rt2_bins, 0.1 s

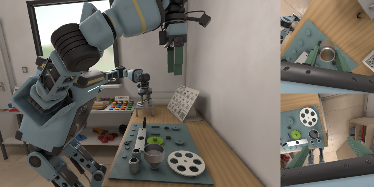R 569 -348 494, 0 0 -100, 0 -100 0, 110. L 462 337 195, 0 0 -100, 90 43 0, 46. Base. Camera 486 -794 517, -6 98 -21, 100 5 -4

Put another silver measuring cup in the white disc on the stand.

0 128 128 128 128 128 128 0 126 146 132 130 129 131 173 128 128 128
